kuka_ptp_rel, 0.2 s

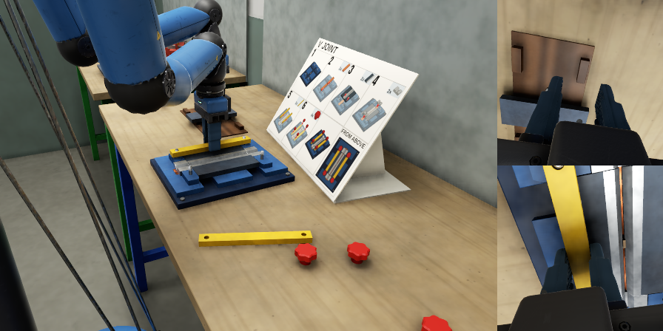R joints -41 10 84 0 -94 50, 399 59 908, 0 0 -100, -16 -99 0, 22. L joints 0 9 95 0 -104 -100, 492 215 961, 0 0 -100, -99 17 0, 37. Torso joints 832. Base. Camera -58 -713 1303, 53 72 -45, 81 -59 1

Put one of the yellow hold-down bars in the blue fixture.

R: PTP_REL {A1 0.04, A2 0.05, A3 -0.96, A4 0.01, A5 0.90, A6 -0.04}
R: GRIP(0.0)
